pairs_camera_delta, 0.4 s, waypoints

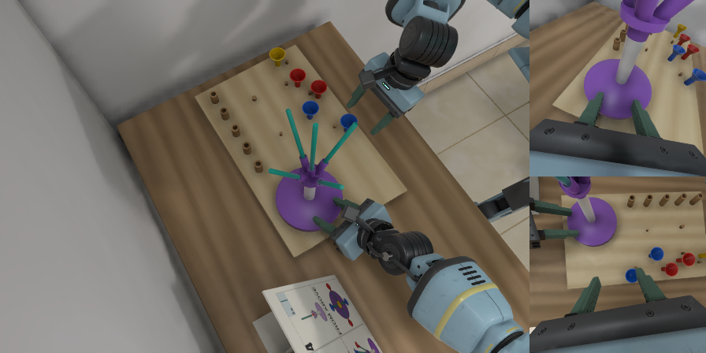R 201 -123 936, -32 47 82, -61 -76 20, 62. L 133 74 964, -51 -27 82, 72 -65 23, 49. Base. Camera 973, -6 -39 -92

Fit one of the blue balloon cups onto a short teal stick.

R: position x=-6 y=-30 z=+58 rotation rx=-2.3 ry=+8.9 rz=-4.1 | L: position x=+2 y=+6 z=+14 rotation rx=-1.2 ry=+1.2 rz=-0.4 grip=+1 | base forward=+0 left=+0 turn_left=+0.0
